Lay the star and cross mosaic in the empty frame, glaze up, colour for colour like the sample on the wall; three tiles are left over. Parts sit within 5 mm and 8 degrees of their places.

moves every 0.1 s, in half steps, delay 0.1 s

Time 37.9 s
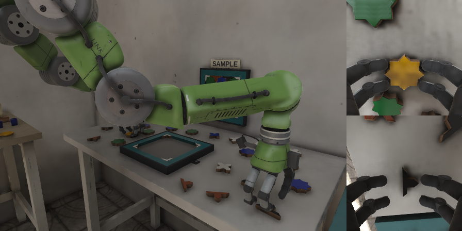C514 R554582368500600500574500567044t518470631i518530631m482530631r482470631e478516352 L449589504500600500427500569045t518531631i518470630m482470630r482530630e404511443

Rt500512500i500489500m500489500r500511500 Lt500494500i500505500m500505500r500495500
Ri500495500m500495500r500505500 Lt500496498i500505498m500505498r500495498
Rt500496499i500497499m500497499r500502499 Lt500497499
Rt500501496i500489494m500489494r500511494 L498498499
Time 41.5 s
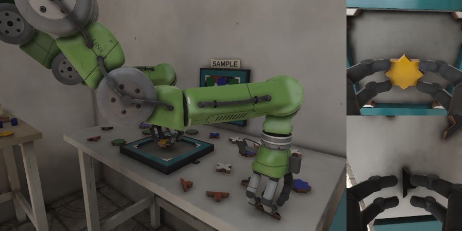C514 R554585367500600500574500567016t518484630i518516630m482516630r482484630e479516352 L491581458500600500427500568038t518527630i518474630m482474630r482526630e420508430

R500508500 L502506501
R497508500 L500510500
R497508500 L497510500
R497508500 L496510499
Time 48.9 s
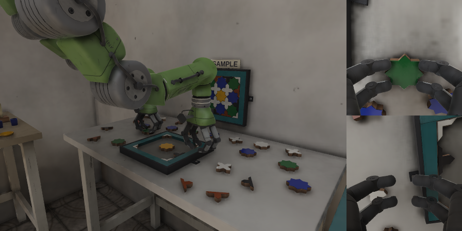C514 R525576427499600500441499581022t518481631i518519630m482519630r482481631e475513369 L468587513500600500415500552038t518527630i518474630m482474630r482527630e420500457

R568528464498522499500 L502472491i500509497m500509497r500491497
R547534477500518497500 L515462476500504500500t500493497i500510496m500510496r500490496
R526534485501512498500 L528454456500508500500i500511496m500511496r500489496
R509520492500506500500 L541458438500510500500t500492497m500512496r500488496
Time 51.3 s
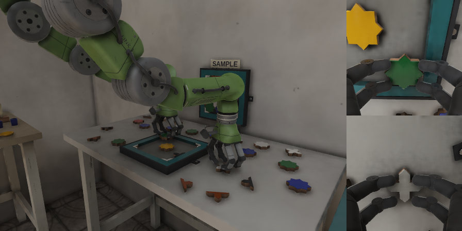C514 R540587421500600500455500589022t518481631i518519630m482519630r482481631e482512371 L491583481500600500427500568037t518527630i518474630m482473630r482526630e427502441

R497506497 L497510500
L497506500
R498500499
hold
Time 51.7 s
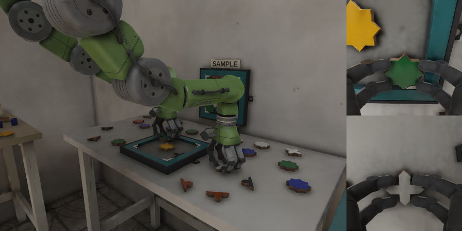C514 R540588421500600500455500589022t518481631i518519630m482519630r482481631e482512371 L491584481500600500427500568037t518527630i518474630m482473630r482526630e427502442

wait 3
R497498500
hold
R497498500
hold
hold
Rt500505500i500497500m500497500r500503500 Lt500493497i500511496m500511496r500489496
Rt500507500i500495500m500495500r500505500 Lt500498499i500503499m500504499r500497499
R498500499r500505500 Lt500501500i500499500m500499500r500501500
Ri500495500m500495500r500505500 Lt500502500i500498500m500498500
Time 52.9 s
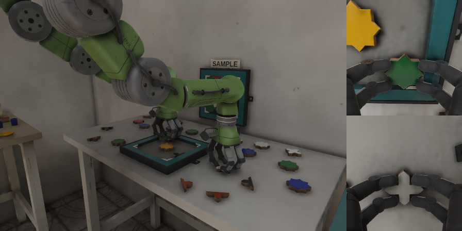C514 R540588421500600500455500589013t518487631i518516630m482515631r482485631e482512371 L491584481500600500427500568038t518527630i518474630m482473630r482527630e427502442

Rt500501498i500496498m500496498r500504498 L496488499t500503500i500497500m500497500r500503500
R497498500i500495497m500495497r500505497 L487478499t500504500i500496500m500496500r500504500
R496490499 L464464498e462522486
R492476501500498500500t500502499 L436460497e442534478
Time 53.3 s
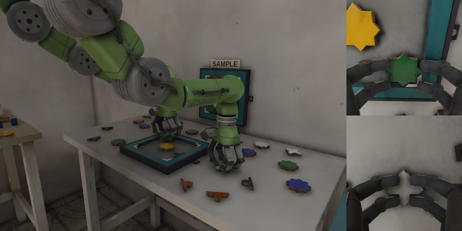C514 R540588422500600500455500589012t518486630i518514630m482514630r482486630e482512371 L490581481500600500427500568044t518531630i518470630m482470630r482529630e423504440

R475454510500494500500m500495497r500505497 L413468496m500499500r500501500
R453438523500490500500t500503498i500495498m500494497r500506497 L399480494500498500500
R432446536498486499500t500504497m500493496r500507496 L392492496
R417462544500482500500i500493497m500492496r500508496 L392498496
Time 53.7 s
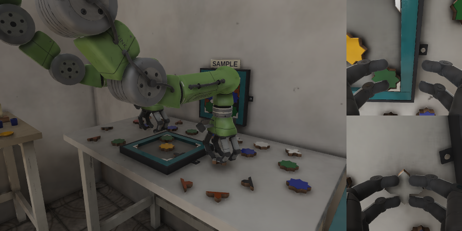C514 R533578425500600500450500587012t518486630i518514629m482514630r482486630e477512370 L472575480501600500426500568047t518532630i518469630m482469630r482531630e407511433

R408482550499480502500t500505497m500491495r500509495 L394504497
R407494552499480502500i500492496 L396508497
R406500550500480500500t500506497i500491496m500490494r500510494 L405518497499498502500
R406500550502482501500m500489494r500511494 L419528496
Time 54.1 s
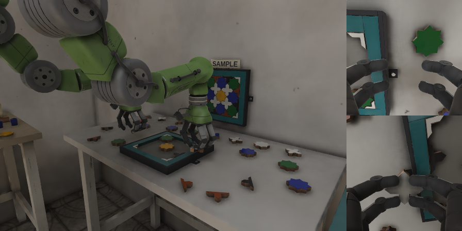C514 R514575435501600499438501579012t518486630i518514630m482514630r482486630e470513371 L450577480501600500426501568047t518532630i518469630m482469630r482531630e393515424

R410506546502482501500t500507496i500489495m500488493r500512493 L443536495
R419512541502484501500 L467536498502500501500
R438518531502486501500t500508495i500488493m500486492r500514492 L486524498
R460520521502490501500i500487493
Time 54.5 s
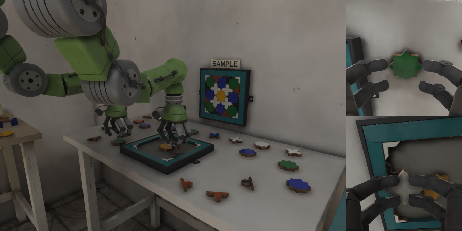C514 R496577445501600500429501570012t518486630i518514630m482514630r482486630e466513374 L439584479500600500426501567047t518532630i518469630m482469630r482531630e389516421

R481514510t500509495i500486492m500485491r500515491
Rt500510494m500484490r500516490
Ri500485491r500517490
Ri500484490m500483489r500517489
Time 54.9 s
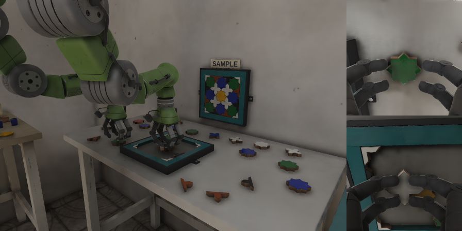C514 R492580447500600500427500568012t518486630i518514630m482514630r482486630e466513375 L439584479500600500426500567047t518532630i518469630m482469630r482531630e389516421

hold
hold
R500500497
L501500498
Ri500485491m500483490r500517490
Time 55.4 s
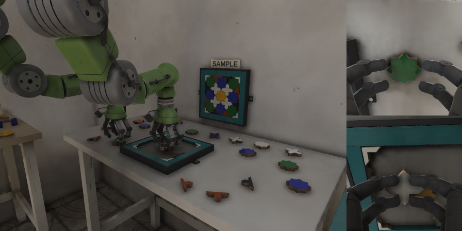C514 R492580447500600500427500568012t518486630i518514630m482514630r482486630e466513374 L439584479500600500426500567047t518532630i518469630m482469630r482531630e389516421

hold
R500498497
hold
R501500498 L498502499
R501504496 L500506500500498500500
R501508496 L503508500
